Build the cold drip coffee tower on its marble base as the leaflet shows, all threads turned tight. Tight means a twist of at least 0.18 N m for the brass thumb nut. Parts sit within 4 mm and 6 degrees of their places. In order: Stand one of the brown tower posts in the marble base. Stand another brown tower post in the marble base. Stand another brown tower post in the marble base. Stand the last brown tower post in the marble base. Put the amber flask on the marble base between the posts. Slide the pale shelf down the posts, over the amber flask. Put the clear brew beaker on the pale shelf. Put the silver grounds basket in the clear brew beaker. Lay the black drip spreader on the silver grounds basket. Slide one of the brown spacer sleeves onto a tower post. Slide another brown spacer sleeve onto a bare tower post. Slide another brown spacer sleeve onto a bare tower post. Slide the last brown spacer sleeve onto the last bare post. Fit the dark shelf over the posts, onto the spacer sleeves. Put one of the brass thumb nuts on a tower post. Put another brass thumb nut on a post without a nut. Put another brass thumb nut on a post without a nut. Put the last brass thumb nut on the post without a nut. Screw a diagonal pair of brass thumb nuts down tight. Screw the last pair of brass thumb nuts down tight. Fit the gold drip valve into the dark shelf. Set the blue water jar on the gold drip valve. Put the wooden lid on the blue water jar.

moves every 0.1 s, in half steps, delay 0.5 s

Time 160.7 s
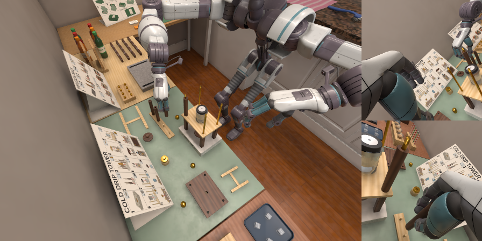C555 R478661395499600499494499400009t521542653i534572655m509571654e457609534 L562616335466594499594534501069t521487653i529398655m505397655e707610367

R541428504e510456491
R558410503
R575408504
R582418506
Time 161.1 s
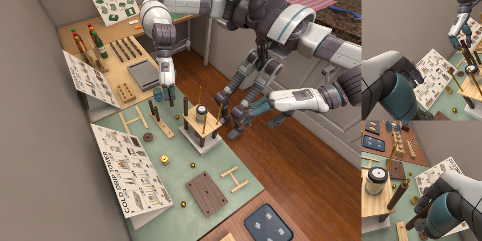C555 R486643395499600500494500400009t521542653i534572655m509571654e458599532 L562616335466594499594534501069t521487653i529398655m505397655e707609367

R588430508e519446479
R592440507e521446474
R582466506e518458478
R564488505
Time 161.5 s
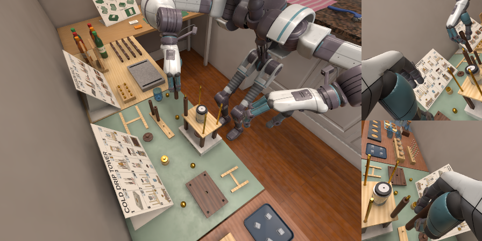C555 R494628396500600499494499400009t521542653i534572655m509571654e460591531 L562616335466594499594534501069t521487653i529398655m505397655e707609367

R535500504
hold
hold
hold
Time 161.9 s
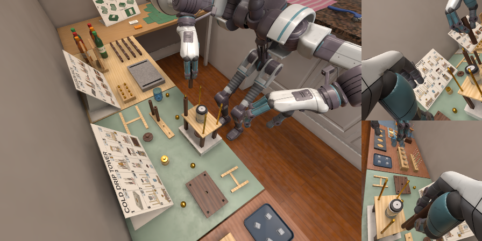C555 R511613398499600500494500400009t521542653i534572655m509571654e464580527 L562616335466594499594534501069t521487653i529398655m505397655e707609367

hold
R501508502495500497500
R501514504491500497500
R499520504492500496500
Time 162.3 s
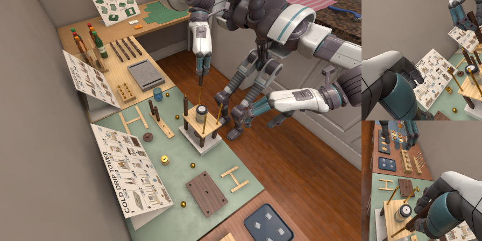C555 R520612399499600500494500400009t521542653i534572655m509571654e465577524 L562616335466594499594534501069t521487653i529398655m505397655e707609367

R499520503
R500524500
R501522497
R499514498
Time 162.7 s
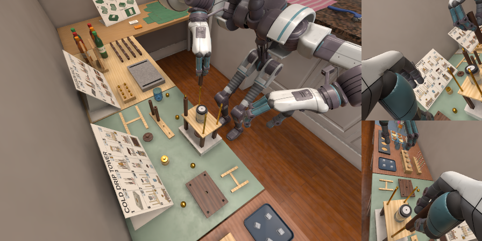C555 R520612399500600499494499400009t521542653i534572655m509571654e465578525 L562616335466594499594534501069t521487653i529398655m505397655e707609367

R500506500
hold
hold
hold
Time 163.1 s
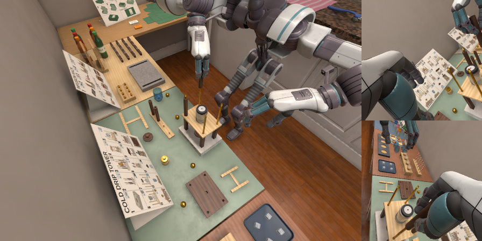C555 R520616399502600495494496400009t521542653i534572655m509571654e463582527 L562616335466594499594534501069t521487653i529398655m505397655e707609367

R500534500
R500570500e492530501
R498596501e489540504
R497592499e490540501
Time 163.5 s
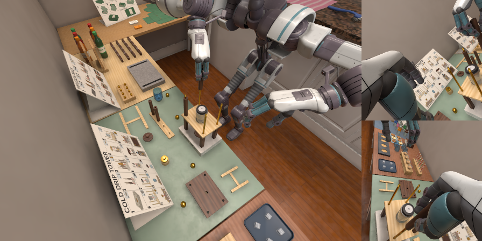C555 R520618399502600496494496400009t521542653i534572655m509571654e463583527 L562616335466594499594534501069t521487653i529398655m505397655e707609367

R500592500e489548499
R500588500e491550497
R501578502e492542501 Le502504499
R500558500
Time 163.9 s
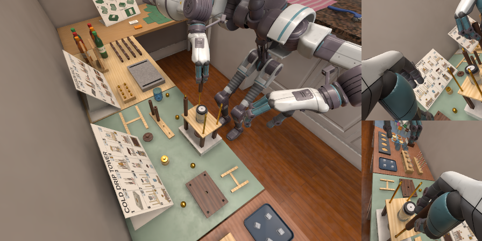C555 R520625399502600496494496400009t521542653i534572655m509571654e462586527 L562616335466594499594534501069t521487653i529398655m505397655e707609367

R500534500
hold
hold
Rt499507498i499495498m500497499
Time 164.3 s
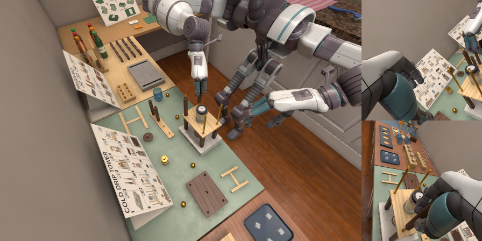C555 R520643399502600496494496400009t521542653i534572655m509571654e460595526 L562616335466594499594534501069t521487653i529398655m505397655e707609367

Rt500503500i500498500m500499500
Rt500499500i500501500m500501500
hold
Rt500499500i500501500m500501500
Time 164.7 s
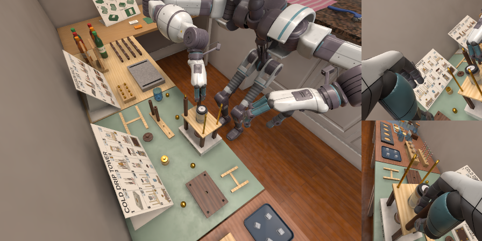C555 R520651399502600496494496400009t521542653i534572655m509571654e459599526 L562616335466594499594534501069t521487653i529398655m505397655e707610367

Ri500501500m500501500
Rt500497500i500504500m500503500
Rt500493500i500509500m500509500
Rt500490500i499511500m500512500
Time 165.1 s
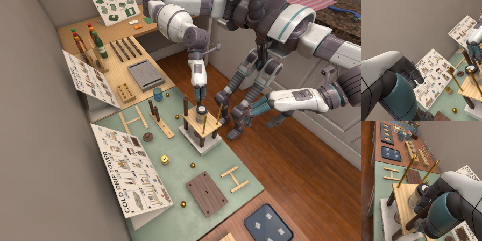C555 R520651399502600496494496400010t521541653i535572655m509572654e459599526 L562616335466594499594534501069t521487653i529398655m505397655e707610367

Ri499509500m500510500
hold
hold
hold
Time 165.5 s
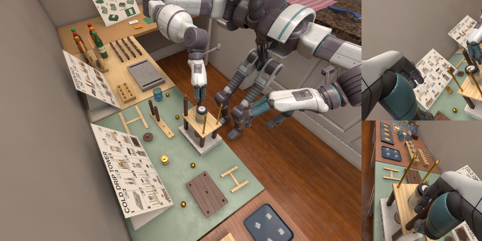C555 R520651399502600496494496400014t521540653i534574655m509573654e459599526 L562616335466594499594534501069t521487653i529398655m505397655e707610367

hold
R500494500
R500464500
R500430500e506460505
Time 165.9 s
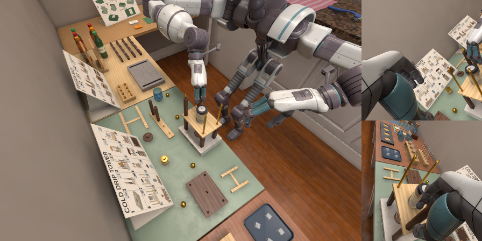C555 R520651399502600496494496400035t521530653i533586655m509586654e459599526 L562616335466594499594534501069t521487653i529398655m505397655e707610367

R500408500e509448503
R496410501t500498500i500502500m500502501e509452503
R478430503e503470516
R452458507i500502500
R421494510503500501500
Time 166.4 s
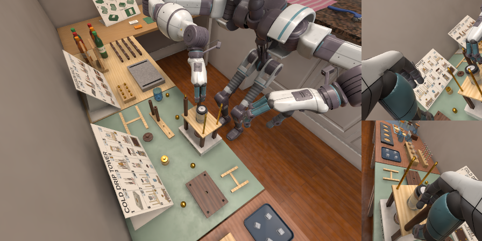C555 R520647399502600495494496400035t521530653i533586655m509586654e459598526 L562616335466594499594534501069t521487653i529398655m505397655e707610367

R403516512503500501500
R395534514e489528543
R399540513502500499500e489532543
R406550513503500501500
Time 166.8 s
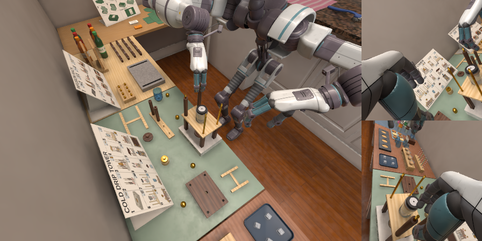C555 R517631399502600495494495400039t521528653i533587655m509587655e461589528 L563616335466594499594534501069t521487653i529398655m505397655e707610367

R409560512
R413570511
R416578512503502501500e493542525
R419584511e495538518
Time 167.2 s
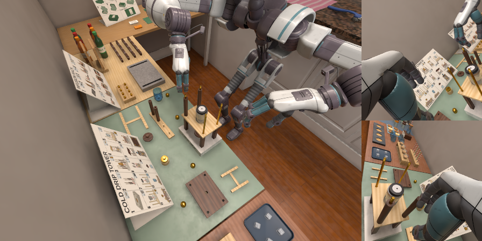C555 R498634401501600497494497400039t521528653i533588655m509588655e459593536 L562616335466594499594534501069t521487653i529398655m505397655e707610367

R423582510
R426586511501500502500
R430578510
R454552506501500502500
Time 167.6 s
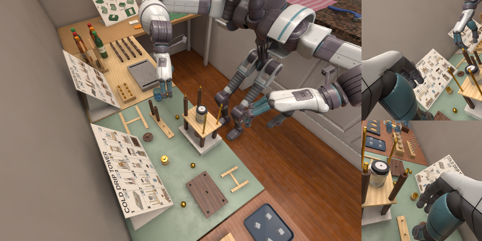C555 R480647404501600498494498400039t521528653i533588655m509588655e457602542 L562616335466594499594534501069t521487653i529398655m505397655e706610367

hold
hold
hold
hold
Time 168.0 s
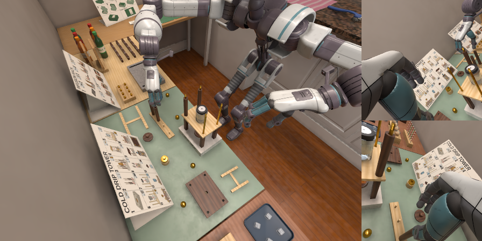C555 R465663405500600499493499400039t521528653i533588655m509588655e456611546 L562616335466594499594534501069t521487653i529398655m505397655e707610367

hold
R497526499e500504500
R497550499
R500564500
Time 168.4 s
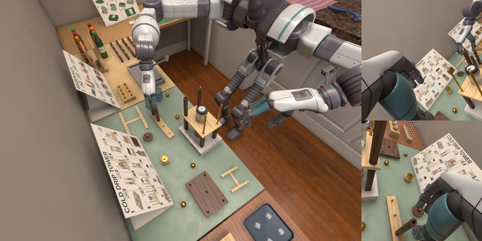C555 R461668406500600500493500400039t521528653i533588655m509588655e456615547 L562616335466594499594534501069t521487653i529398655m505397655e706610367

R500556500
R500554500
R500552500e501522496
R503552501e501520496
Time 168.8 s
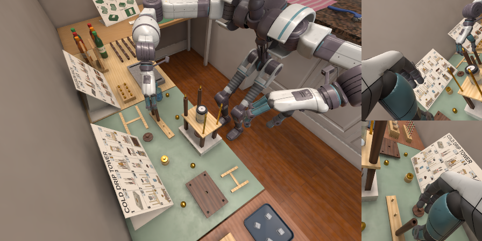C555 R460671406500600500493500400039t521528653i533588655m509588655e456614547 L562616335466594499594534501069t521487653i529398655m505397655e707610367

R500548500e501518496
R500532500
hold
hold
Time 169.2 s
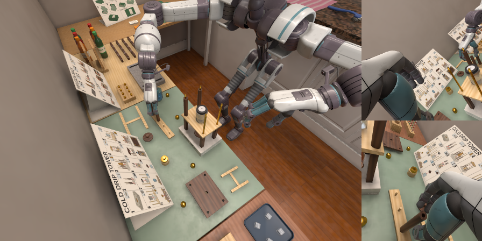C555 R460682406500600500493500400039t521528653i533588655m509588655e456620546 L562616335466594499594534501069t521487653i529398655m505397655e707610367

Rt501502500i500498500m500497500
Rt501505500i500495500m500494500
Ri500495500
Rt500505500i500495500m500494500
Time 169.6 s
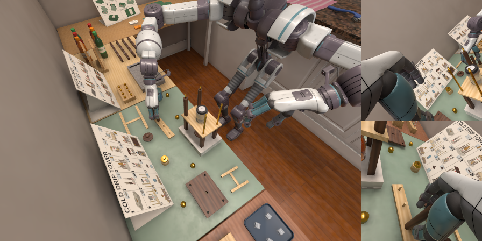C555 R460690406500600500493500400039t521528653i533588655m509588655e456624546 L562616335466594499594534501069t521487653i529398655m505397655e707610367

Rt500504500i500495500m500494500
Rt500504500i500495500m500494500
Rt500504500i500495500m500494499
Rt500504500i500495500m500494500
Rt500504500i500495500m500495500
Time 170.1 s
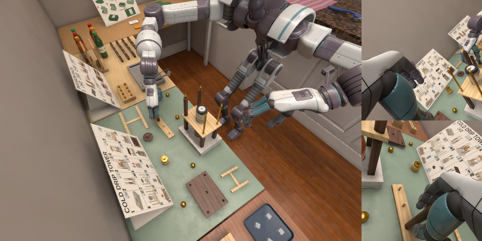C555 R460690406500600499493499400031t522532653i533584655m509583655e456624546 L562616335466594499594534501069t521487653i529398655m505397655e706610367

Rt500504500i500494500m500495500
Rt499504500i500494500m500494500
Rt499501500i500499500m500499500
Rt500506499i499498499m500498499
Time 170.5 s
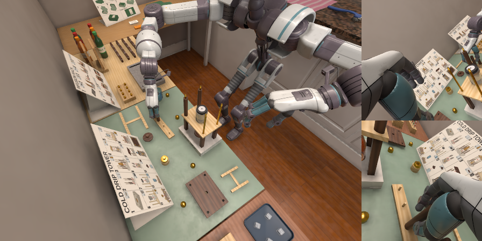C555 R460690406500600499493499400020t522537653i533578655m509576655e456624546 L562616335466594499594534501069t521487653i529398655m505397655e706610367

Rt501511497i499497498m500497497
Rt502513496i499494498m500495497
Ri499494498
Rt501512497i499492498m500494498
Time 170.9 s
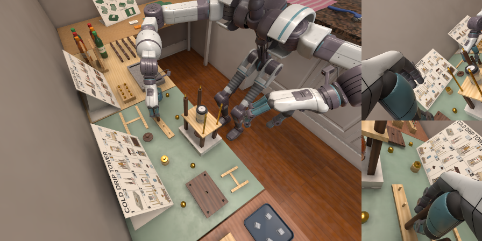C555 R460690406500600499493499400012t522539654i534573655m509570655e456624546 L562616335466594499594534501069t521487653i529398655m505397655e706610367

hold
hold
hold
R500464500
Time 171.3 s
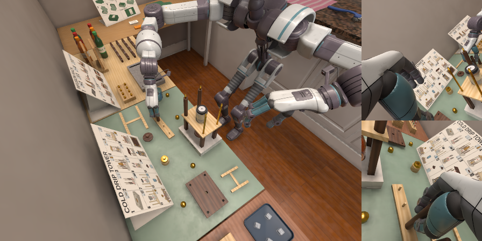C555 R460690406500600500493499400010t522541653i534573655m509570654e456624546 L562616335466594499594534501069t521487653i529398655m505397655e706610367

R505428496
R521406479e499454484
R540416462e501454458
R553420450e503456444
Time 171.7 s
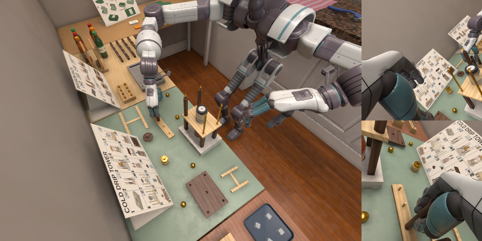C555 R460690406500600499493499400009t522541653i534572655m509569655e456624546 L562616335466594499594534501069t521487653i529398655m505397655e706610367

R557420447e506458439
R558420444e509454441
R558416444
R558418446
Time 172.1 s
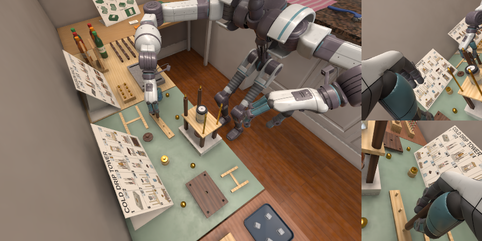C555 R462679405500600499493499400009t522541653i534572655m509569655e456619545 L562616335466594499594534501069t521487653i529398655m505397655e706610367

R558420446
R556418445e519452435
R556420445e522448436
R558418446e526446437
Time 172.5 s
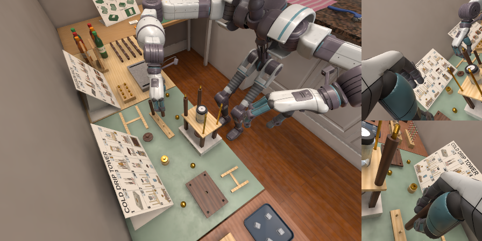C555 R473663394500600500493500400009t522541653i534572655m509569655e457610534 L562616335466594499594534501069t521487653i529398655m505397655e706610367

R562416445e531448432
R565418446e533452433
R567420445e538448434
R568426449
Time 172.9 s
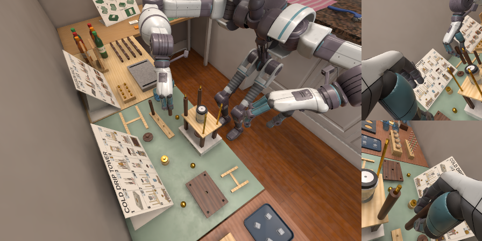C555 R485646384500600500493500400009t522541653i534572655m509569655e460601522 L562616335466594499594534501069t521487653i529398655m505397655e707610367

R572432454
R577436457
R576444461e542458447
R567466466e535470458
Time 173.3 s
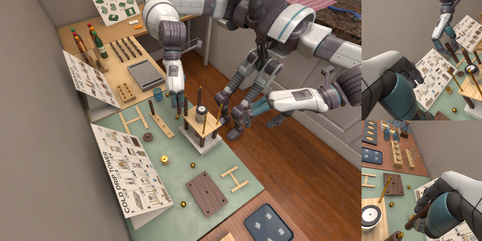C555 R497630373500600500493500400009t522541653i534572655m509569655e466591508 L562616335466594499594534501069t521487653i529398655m505397655e706610367

R549488476e524484469
R525504488e511500482
Re505496494
R498500501
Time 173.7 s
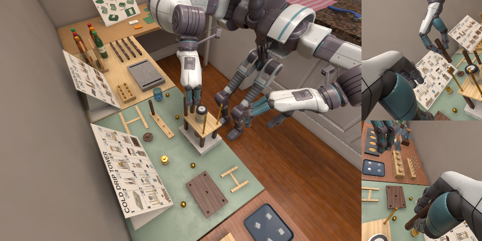C555 R511616363500600500493500400009t522541653i534572655m509569655e474582496 L562616335466594499594534501069t521487653i529398655m505397655e706610367

hold
hold
hold
R502504499497500497500
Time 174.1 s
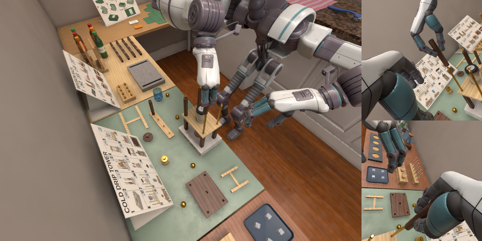C555 R522612358499600500493500400009t522541653i534572655m509569655e480578489 L562616335466594499594534501069t521487653i529398655m505397655e706610367

R501508502496500493500
hold
hold
hold
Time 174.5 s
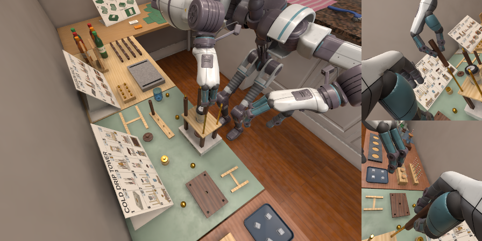C555 R522612358500600500493500400009t522541653i534572655m509569655e480578490 L562616335466594499594534501069t521487653i529398655m505397655e706610367

Rt502513496m499495498
hold
R500502500
R499504498
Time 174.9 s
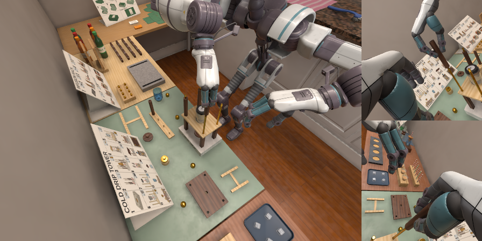C555 R522613358503600498493498400009t522541653i534572655m509569655e478580491 L562616335466594499594534501069t521487653i529398655m505397655e706610367

R499510498
R500516500
R500520500i498491497m500497499
R500522500
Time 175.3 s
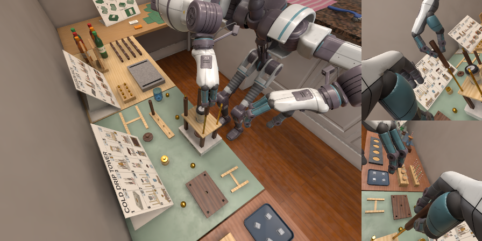C555 R522613358503600498493498400008t523542653i534573655m509568655e478580491 L562616335466594499594534501069t521487653i529398655m505397655e706610367

R500518500
hold
R500508500
hold
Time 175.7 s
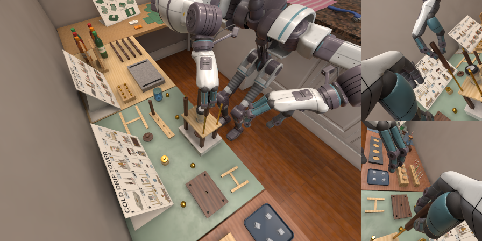C555 R522615358503600498493498400008t523542653i534573655m509568654e478581491 L562616335466594499594534501069t521487653i529398655m505397655e706610367

hold
R499498498500500500500
R498490501
R498480501499500498500
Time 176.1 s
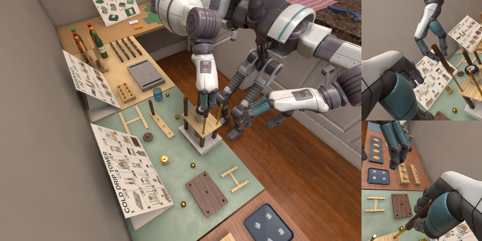C555 R522617358503600498493498400008t523542653i534573655m509568654e477582491 L562616335466594499594534501069t521487653i529398655m505397655e706610367

R498476501
R500484500499500498500t500511497
hold
R500500500
hold
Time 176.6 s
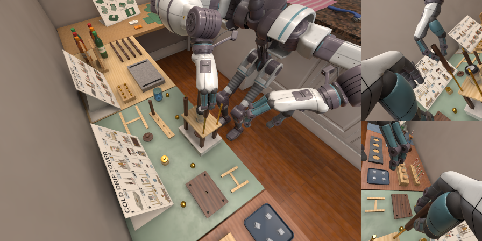C555 R522617358503600497493498400008t523542653i534573655m509568655e477582491 L562616335466594499594534501069t521487653i529398655m505397655e706610367

hold
R501502502498500501500
R501504502496500501500
R501512502
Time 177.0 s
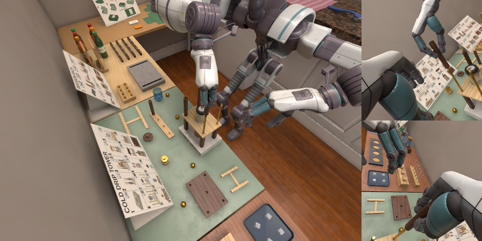C555 R522613358504600497493497400008t522542653i534573655m509568655e478581491 L562616335466594499594534501069t521487653i529398655m505397655e706610367

R500518500e499498503
R500524500e498502501
R500520500
R500514500
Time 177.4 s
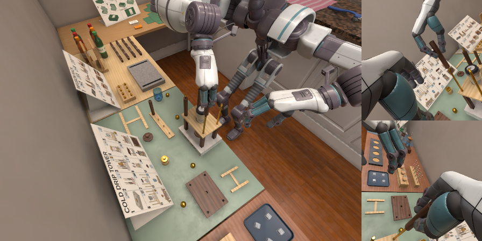C555 R522613358504600496493497400008t522542653i534573655m509568655e477581491 L562616335466594499594534501069t521487653i529398655m505397655e706610367

hold
hold
hold
R500534500
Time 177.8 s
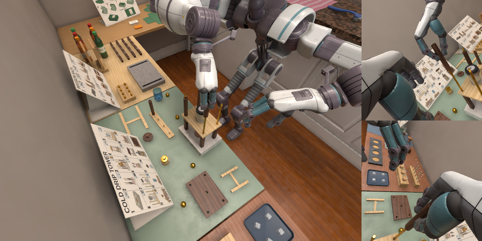C555 R522617358503600496493496400008t522542653i534573655m509568655e477582492 L562616335466594499594534501069t521487653i529398655m505397655e706610367

R500570500
R498596501e485544505
R497594499e489540499
R500590500e490538501
R503588501
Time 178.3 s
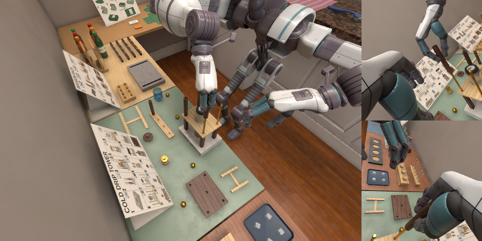C555 R522618358504600495493496400008t522542653i534573655m509568655e476583492 L562616335466594499594534501069t521487653i529398655m505397655e707610367

R501576502
R500560500
R500534500
hold
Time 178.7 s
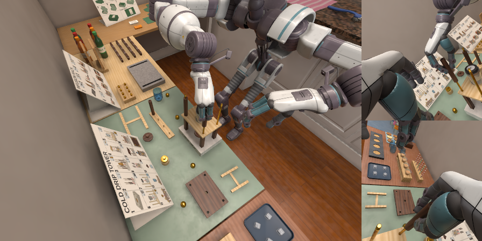C555 R522636358504600496493496400008t522542653i534573655m509568655e474590492 L562616335466594499594534501069t521487653i529398655m505397655e706610367

Rt502512497i498490497m500498499
hold
hold
Rt501506498i499495498m500499499
